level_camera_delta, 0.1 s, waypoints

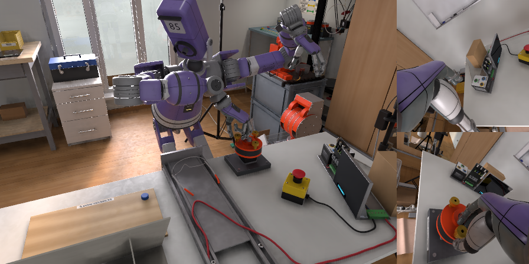R 146 553 930, -1 100 0, 97 1 -22, 30, tips 15 25 125, 24 69 126, 6 69 126, -10 40 63. L 426 353 1103, 0 100 0, -69 0 72, 96, tips 15 12 123, 21 -106 124, 4 -106 125, -13 -107 122. Base. Camera 688, -1 50 87, 100 1 0

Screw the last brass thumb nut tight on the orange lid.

R501500499500435499499t500500500i499500500m500499500r500500502 L500500500500500500500 B500499500
